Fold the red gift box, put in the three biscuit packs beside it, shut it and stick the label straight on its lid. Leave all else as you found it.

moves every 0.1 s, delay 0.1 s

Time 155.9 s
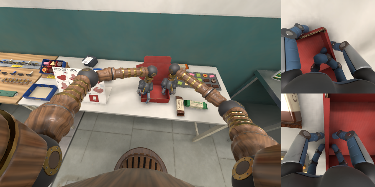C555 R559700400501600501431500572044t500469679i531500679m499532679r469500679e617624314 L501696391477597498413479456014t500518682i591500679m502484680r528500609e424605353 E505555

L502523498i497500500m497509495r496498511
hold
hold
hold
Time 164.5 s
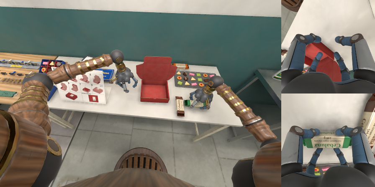C555 R617695364500600500442500582077t500450678i548499678m497547678r454502678e646626263 L471666387514599499401514505070t500545679i545500679m500456679r456500679e372595333 E505555

R499485499i490506497r510498497
R500478499e506489506
R500470499
R497464500
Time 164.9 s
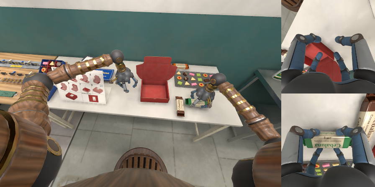C555 R617688364500600500442500582077t500450678i548499678m497547678r454503678e648624264 L471666387514599499401514505070t500545679i545500679m500456679r456500679e372595333 E505555

R490458503501499500500
R479456507503499500500
R461469514505498499500e496493526
R446483520507498499500e489500532
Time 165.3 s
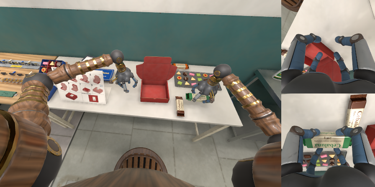C555 R611671367500600504442497581077t500450678i548499678m497547678r454503678e650619268 L471666387514599499401514505070t500545679i545500679m500456679r456500679e372595333 E505555

R439492523508498499500e483506534
R439496523509497499500i490506497m504489497e480508534
R439499522509497499500e477508535
R439500522509498500500e475508535
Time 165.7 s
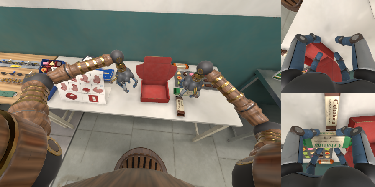C555 R585668377502599516438489578077t500451678i548499678m497547678r454503678e644620281 L471666387514599499401514505070t500545679i545500679m500456679r456500679e373595333 E505555

R439500523509497500500e473506535
R439500523509497499500e471505536 L500499499
R439501523509498499500e469505535
R440502523509498500500e467504534
